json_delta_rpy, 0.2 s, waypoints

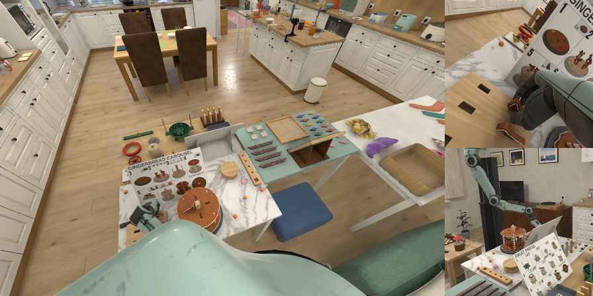R -47 561 46, -5 -12 -99, 34 93 -13, 25, tips 19 34 148, 31 79 150, 8 78 150, -13 48 80. Base. Head 54 50. Camera 76 62 1038, 38 52 -77, 81 -59 0

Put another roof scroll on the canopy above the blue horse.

{"arm": {"grip": 0.16, "thumb": {"thumb_x": 0.0, "thumb_y": 4.0, "thumb_z": 0.0}, "index": {"index_x": 0.0, "index_y": -5.0, "index_z": 0.0}, "middle": {"middle_x": 0.0, "middle_y": -5.0, "middle_z": 0.0}, "ring": {"ring_x": 0.0, "ring_y": 0.0, "ring_z": 0.1}}, "base": {"forward": -0.1, "left": 0.0, "turn_left": 0.0}}
